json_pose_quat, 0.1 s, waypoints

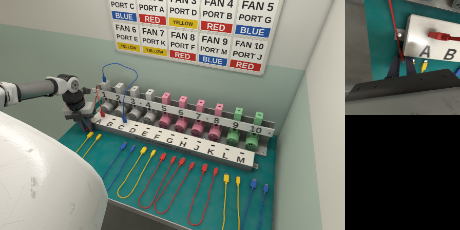R 692 363 15, 3 -6 -100, 41 -91 7, 17. Base. Camera 186 -261 691, 69 31 -65, 40 -92 -1
{"arm": {"position": [0.692, 0.363, 0.015], "rotation": [0.032, 0.977, 0.211, 0.010], "gripper": 0.017}, "base": [0.000, 0.000, 0.000]}

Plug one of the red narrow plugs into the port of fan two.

{"arm": {"position": [0.692, 0.364, 0.015], "rotation": [0.032, 0.977, 0.211, 0.009], "gripper": 0.000}}
